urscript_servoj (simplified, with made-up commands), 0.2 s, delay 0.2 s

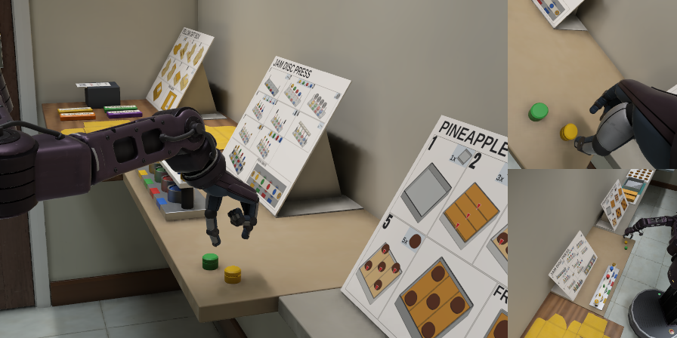R joints 105 120 -106 124 68 -57 24, 306 -464 75, 0 0 -100, 97 -25 0, 25, tips 12 14 104, 12 65 105, 5 37 62, -8 34 56, -18 32 50. Torso joints 578. Base. Camera -423 -1148 463, 72 63 -27, 66 -75 1
servoj([1.8295, 2.0861, -1.8427, 2.1604, 1.1908, -1.0021, 0.4140])
rq_move(177)
set_thumb([0.012, 0.014, 0.104])
set_index([0.012, 0.065, 0.105])
set_middle([0.005, 0.037, 0.062])
set_ring([-0.008, 0.034, 0.056])
set_little([-0.018, 0.032, 0.050])
set_torso([0.578])
set_base([0.000, 0.000, 0.0000])

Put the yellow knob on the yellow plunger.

servoj([1.8304, 2.0884, -1.9130, 2.1459, 1.1422, -0.9433, 0.4308])
rq_move(179)
set_thumb([0.012, 0.013, 0.104])
set_index([0.013, 0.064, 0.105])
set_little([-0.017, 0.032, 0.049])
set_base([0.000, 0.000, 0.0002])
